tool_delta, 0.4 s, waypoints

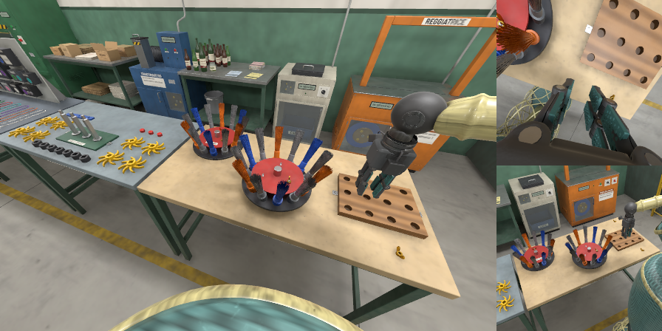R 355 404 360, 0 100 0, 96 0 -26, 30. Base. Camera 628, 0 67 75, 100 0 0

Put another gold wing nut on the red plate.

R457620577499500491500 B500500500
